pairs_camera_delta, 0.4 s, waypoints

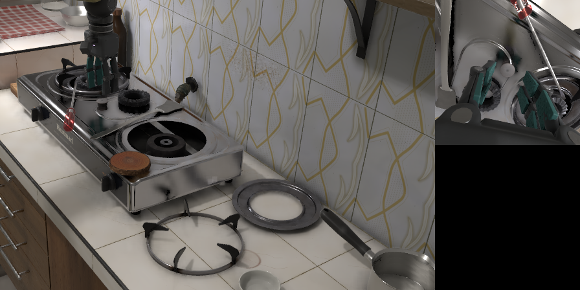R -315 -169 1658, -6 87 48, -76 -36 55, 52. Camera 836, 8 -88 -48

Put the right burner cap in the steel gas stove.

position x=-4 y=+38 z=+18 rotation rx=+0.1 ry=+0.0 rz=+0.0
